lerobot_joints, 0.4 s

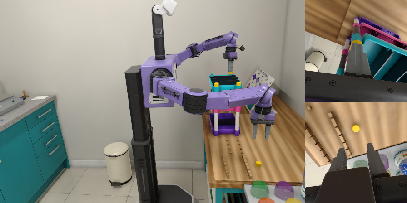R joints 85 60 89 92 -61 -102 -17, 538 -329 995, 0 0 -100, 99 -16 -1, 41. L joints 107 57 92 101 -30 -131 -72, 490 258 1185, 0 0 -100, 24 -97 0, 0. Torso joints 837. Base. Camera 232 -1342 1550, -17 93 -33, 98 15 -9
{"right_j1.pos": 84.6, "right_j2.pos": 59.6, "right_j3.pos": 89.2, "right_j4.pos": 91.6, "right_j5.pos": -60.7, "right_j6.pos": -102.3, "right_j7.pos": -16.8, "right_grip.pos": 44, "left_j1.pos": 106.9, "left_j2.pos": 56.7, "left_j3.pos": 92.2, "left_j4.pos": 101.4, "left_j5.pos": -30.1, "left_j6.pos": -130.7, "left_j7.pos": -72.5, "left_grip.pos": 0, "t1.pos": 836.6, "forward.pos": 0.0, "left.pos": 0.0, "turn_left.pos": 0.0}

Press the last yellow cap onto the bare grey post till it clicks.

{"right_j1.pos": 74.9, "right_j2.pos": 55.6, "right_j3.pos": 85.4, "right_j4.pos": 85.3, "right_j5.pos": -72.2, "right_j6.pos": -85.9, "right_j7.pos": -24.6, "right_grip.pos": 44, "left_j1.pos": 106.7, "left_j2.pos": 56.8, "left_j3.pos": 92.1, "left_j4.pos": 101.4, "left_j5.pos": -30.3, "left_j6.pos": -130.6, "left_j7.pos": -72.6, "left_grip.pos": 0, "t1.pos": 836.7, "forward.pos": 0.0, "left.pos": 0.0, "turn_left.pos": 0.0}
